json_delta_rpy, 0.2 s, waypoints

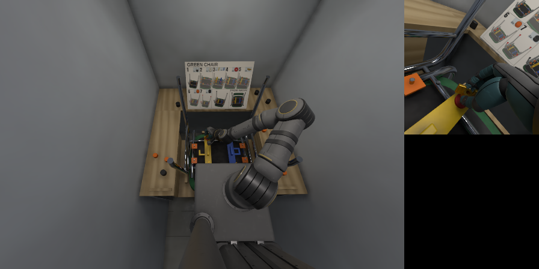R 408 123 128, -3 24 -97, 95 32 5, 10, tips 14 28 104, 20 51 105, 5 51 105. Base. Head 0 62. Camera 3 158 914, 47 0 -88, 0 -100 0

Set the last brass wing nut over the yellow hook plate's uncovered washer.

{"arm": {"position": {"x": -0.9, "y": -0.8, "z": -0.7}, "rotation": {"roll": 0.0, "pitch": 0.1, "yaw": -0.1}, "grip": 0.00, "thumb": {"thumb_x": 0.6, "thumb_y": 11.7, "thumb_z": -3.8}, "index": {"index_x": -1.3, "index_y": -8.2, "index_z": -2.7}, "middle": {"middle_x": 0.6, "middle_y": -4.9, "middle_z": -1.8}}, "base": {"forward": -0.1, "left": 0.0, "turn_left": 0.0}}
